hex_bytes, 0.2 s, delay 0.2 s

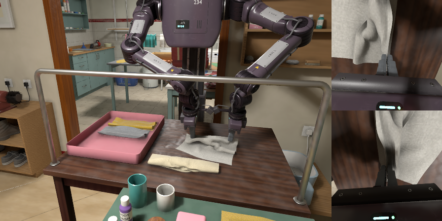R 123 467 930, 14 96 23, -23 26 -94, 3. L 287 466 898, -2 96 27, 23 -26 94, 2. Base. Camera 510, 0 35 94, 100 0 0

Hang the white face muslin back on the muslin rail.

8028067F98057F97FDC268037F97F27FF7F37FEC82800800800
